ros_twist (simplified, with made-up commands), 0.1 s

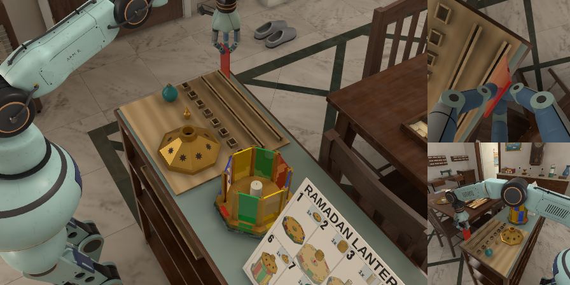R 673 151 140, -1 -1 -100, 100 0 -1, 1, tips 0 -10 147, 6 5 146, -6 5 146. Base. Camera 29 -915 1052, 33 59 -74, 87 -50 -1

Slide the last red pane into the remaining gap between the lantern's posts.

twist: {linear: {x: -0.090, y: -0.169, z: 0.128}, angular: {x: 0.00, y: 0.00, z: 0.00}}
gripper: {position: 0.000}
thumb: {thumb_x: 0.000, thumb_y: 0.000, thumb_z: 0.000}
index: {index_x: 0.000, index_y: 0.000, index_z: 0.000}
middle: {middle_x: 0.000, middle_y: 0.000, middle_z: 0.000}
cmd_vel: {linear: {x: 0.000, y: 0.000}, angular: {z: 0.00}}
